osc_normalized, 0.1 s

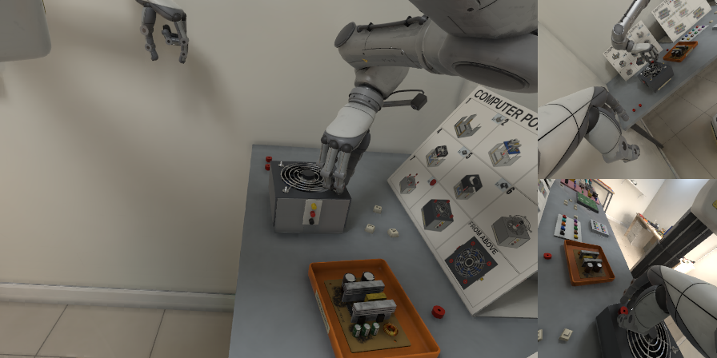R 536 -213 112, -5 0 -100, -100 2 5, 18, tips 16 34 134, 25 68 135, 7 67 136, -11 44 71. L 497 256 272, 0 0 -100, -56 83 0, 31, tips 13 -18 134, 16 -84 136, 7 -47 80, -11 -43 71. Base. Camera -1 -447 438, 69 52 -50, 63 -77 7

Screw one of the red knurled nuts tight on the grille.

[0.000, 0.000, 0.000, 0.000, 0.001, -0.018, 0.78, -0.001, -0.008, 0.001, 0.001, -0.013, 0.000, 0.000, -0.012, 0.000, 0.000, 0.000, 0.000, 0.000, 0.000, 0.000, 0.000, 0.000, 0.000, 0.39, 0.000, 0.000, 0.000, 0.000, 0.000, 0.000, 0.000, 0.000, 0.000, 0.000, 0.000, 0.000, 0.000, 0.000, 0.000]
